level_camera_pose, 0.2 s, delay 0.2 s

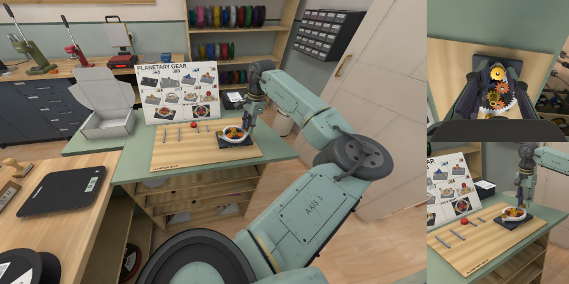R 163 416 516, 0 100 0, 30 0 -95, 30. Camera 491, 0 70 71, 100 0 0
R541604379500600500530500405030

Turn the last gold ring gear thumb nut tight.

R541604379500600500561500421031
